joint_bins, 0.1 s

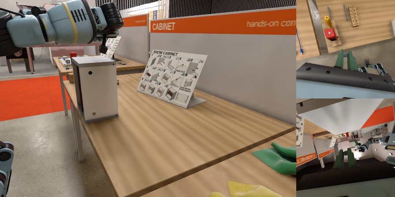R joints 103 53 -66 63 146 -86 102, 585 -290 1110, 0 94 -34, -100 0 0, 13. L joints 85 76 -39 116 88 -89 12, 475 385 1068, 38 -17 -91, -42 -91 -1, 12. Torso joints 428. Base. Camera 376 -1129 1139, 45 83 -33, 88 -47 1

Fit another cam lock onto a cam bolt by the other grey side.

128 128 128 128 128 128 128 0 128 128 128 128 128 128 128 0 128 123 116 128
